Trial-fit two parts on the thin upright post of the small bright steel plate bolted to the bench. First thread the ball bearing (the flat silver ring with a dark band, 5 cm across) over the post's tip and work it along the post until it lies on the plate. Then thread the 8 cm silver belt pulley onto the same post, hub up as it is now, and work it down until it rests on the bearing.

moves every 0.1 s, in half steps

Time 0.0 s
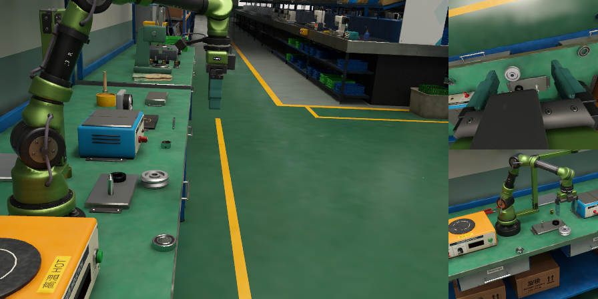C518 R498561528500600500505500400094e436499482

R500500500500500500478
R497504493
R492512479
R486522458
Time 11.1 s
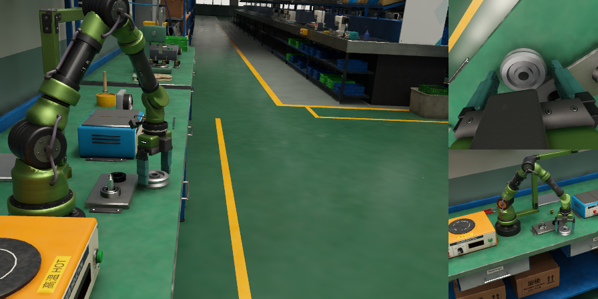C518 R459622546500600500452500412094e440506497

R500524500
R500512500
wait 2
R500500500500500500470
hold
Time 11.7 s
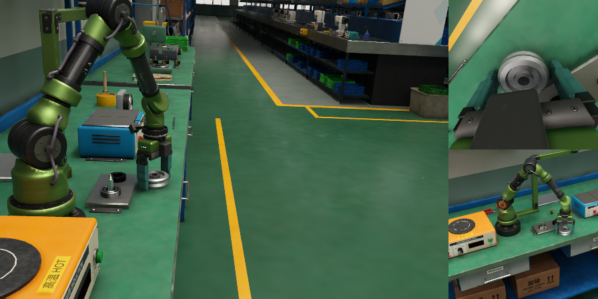C518 R459624547500600500452500412094e442507499

hold
hold
hold
hold
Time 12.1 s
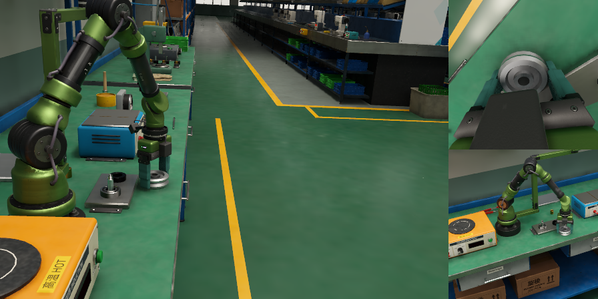C518 R459624547500600500452500412076e442507499

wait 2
R500486500
R500470498
R500448498
R495428495
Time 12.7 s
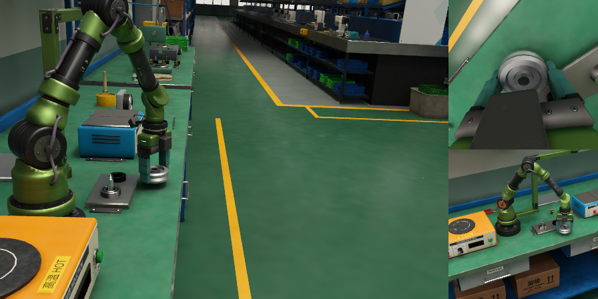C518 R458618546500600500452500412076e439505495

R482416481
R469418463
R455438443
R442464430
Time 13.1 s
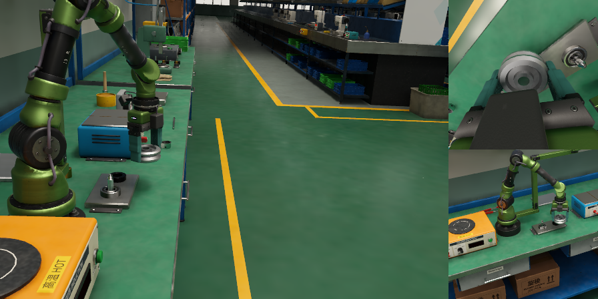C518 R452602538500600500452500412076e427497482

R436484423
R436496423
R446506433
R455512447
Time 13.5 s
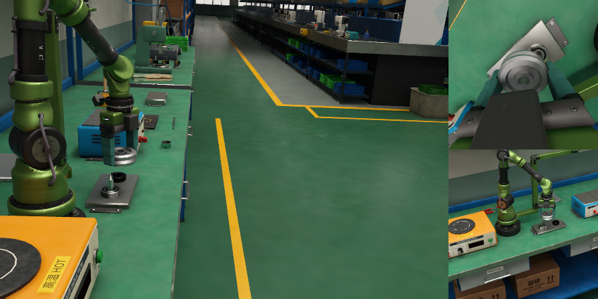C518 R439600522500600500452501412076e412493468

R471518467
R484518483
R495510493
hold
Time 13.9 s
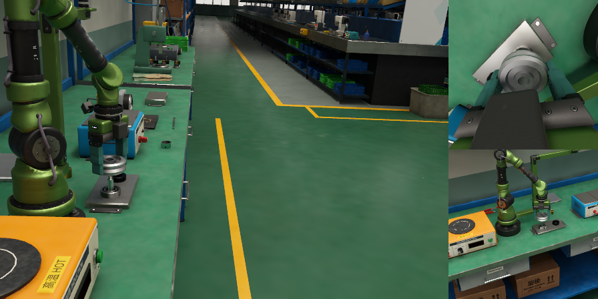C518 R435604517500600500452500412076e410493466

R500498500
R500498500
R500500500
R500508500
R500518500
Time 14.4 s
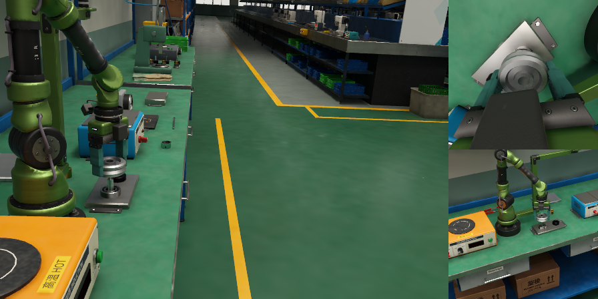C518 R435605517500600500452500412076e410493467

R500522500
R500524500
R500524500
R500524500
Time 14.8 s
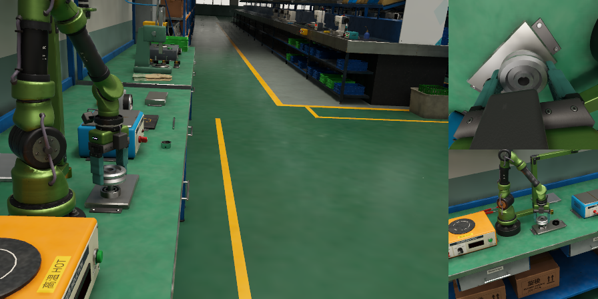C518 R435611517500600500452500412076e415494471

R500524500
R500522500
R500518500
R500514500
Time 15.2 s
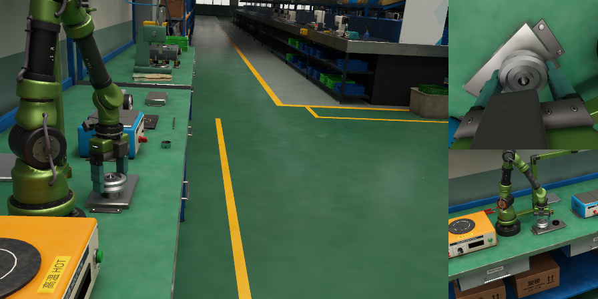C518 R435616517500600500452500412076e419494475

hold
hold
hold
R500500500500500500518
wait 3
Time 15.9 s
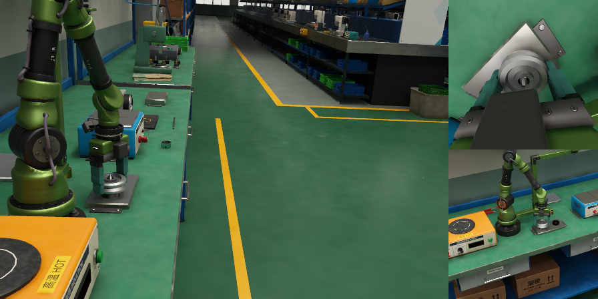C518 R435616517500600500452500412076e420495476

hold
hold
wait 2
R500488500
R500472500
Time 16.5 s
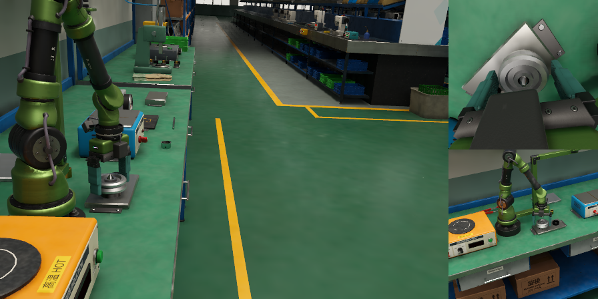C518 R435615517500600500452500412094e419494475

R500452500
R500434500
R500424502
R500422500
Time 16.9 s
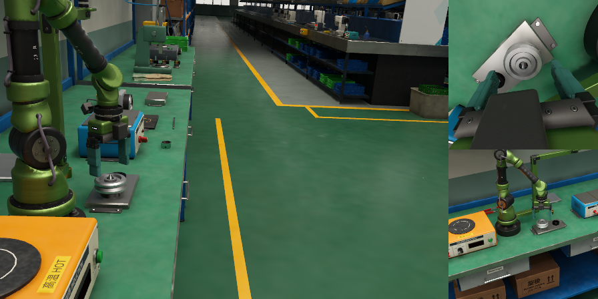C518 R435602517500600500452500412094e408494465

R500430500
R500444500
R500462500
R500476500
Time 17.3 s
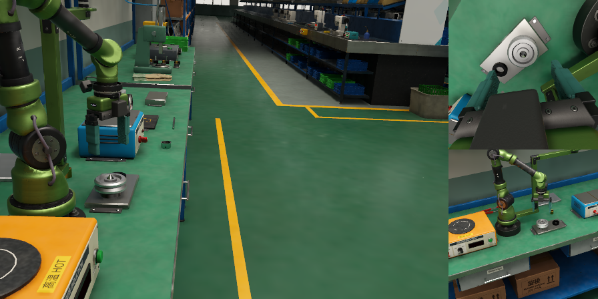C518 R435589517500600500452500412094e401495458

R502488500
hold
R500500500
hold
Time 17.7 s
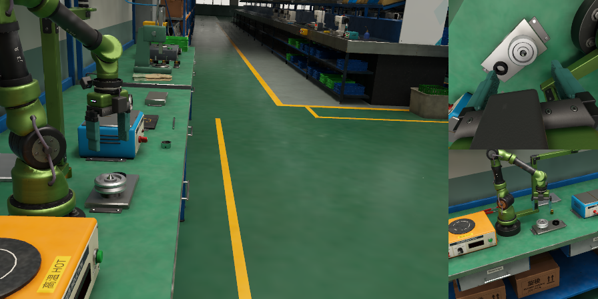C518 R435588517500600500452500412094e400495457

hold
hold
hold
hold
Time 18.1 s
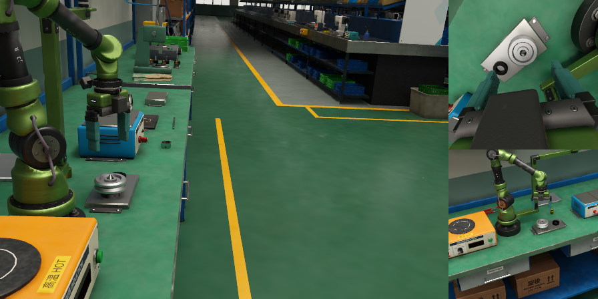C518 R435588517500600500452500412094e400495457

hold
hold
hold
hold
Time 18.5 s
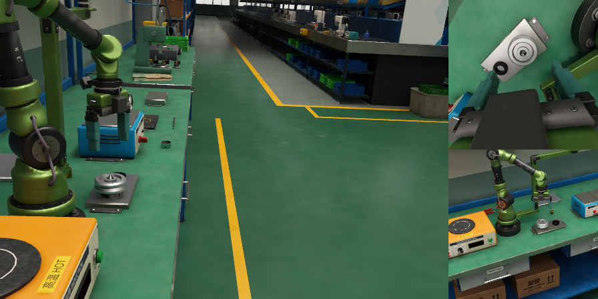C518 R435588517500600500452500412094e400495457

done
